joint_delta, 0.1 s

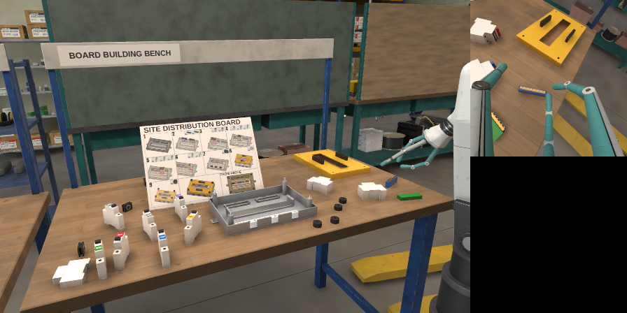R joints -39 43 46 133 -120 67 -76, 403 -404 83, 67 5 -74, -9 -98 -15, 76, tips 0 -103 197, 12 8 200, -12 8 200. Torso joints 379. Base. Camera -191 760 497, 79 -53 -30, -57 -82 -3

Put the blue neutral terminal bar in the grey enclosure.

R647617396466513697847501t500501500i501499500m499500499 B500500500
